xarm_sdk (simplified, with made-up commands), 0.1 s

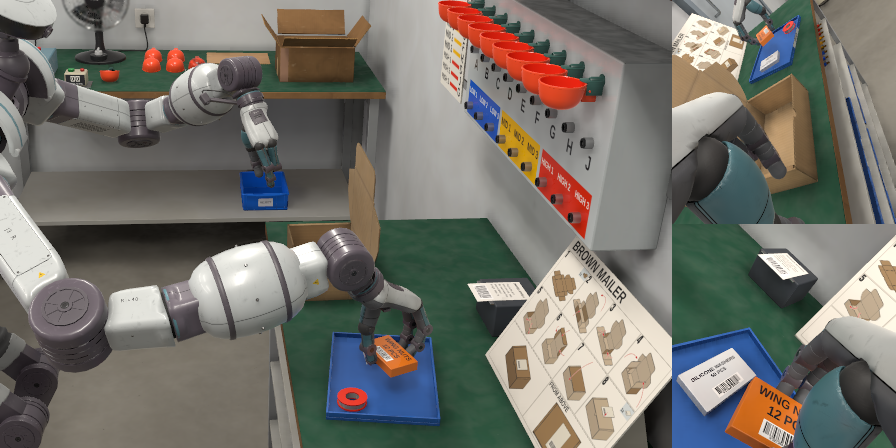R 867 -468 78, 2 0 -100, 93 36 2, 52, tips 21 18 153, 30 91 154, 6 91 154. L 675 171 173, 15 6 -99, -36 93 0, 27, tips 21 -25 153, 22 -91 155, 8 -54 93. Base. Camera 543 -1820 952, 14 90 -41, 99 -14 4
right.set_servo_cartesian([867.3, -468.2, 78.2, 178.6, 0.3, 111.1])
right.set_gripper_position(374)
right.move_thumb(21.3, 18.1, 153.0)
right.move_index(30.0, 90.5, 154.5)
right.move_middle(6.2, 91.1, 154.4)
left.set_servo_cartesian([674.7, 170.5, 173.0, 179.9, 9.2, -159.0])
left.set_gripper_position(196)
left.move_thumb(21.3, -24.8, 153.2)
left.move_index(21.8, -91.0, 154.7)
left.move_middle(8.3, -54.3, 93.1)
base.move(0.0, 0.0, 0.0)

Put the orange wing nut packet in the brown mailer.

right.set_servo_cartesian([856.6, -418.4, 91.9, 178.1, 1.7, 118.7])
right.set_gripper_position(267)
right.move_thumb(22.3, 33.6, 151.1)
right.move_index(29.9, 80.9, 152.6)
right.move_middle(6.3, 85.7, 153.3)
left.set_servo_cartesian([675.0, 170.5, 172.8, 179.9, 9.2, -159.0])
left.set_gripper_position(198)
left.move_thumb(21.6, -25.6, 153.0)
left.move_index(21.6, -90.6, 154.5)
left.move_middle(8.1, -55.0, 93.7)
base.move(0.0, 0.1, 0.0)
